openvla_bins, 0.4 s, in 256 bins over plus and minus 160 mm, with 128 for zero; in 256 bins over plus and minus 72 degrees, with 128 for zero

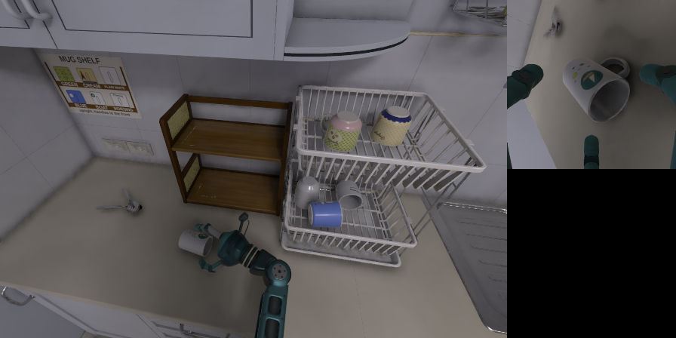R -140 229 727, -74 4 67, 42 81 41, 109, tips 0 -63 153, 54 31 153, -54 31 152. Base. Head -1 41. Camera 725, 0 -75 -66

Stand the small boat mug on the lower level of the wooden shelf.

117 129 141 128 128 129 188 128 128 128 128 128 128 128 128 128 128 128 128 128 128
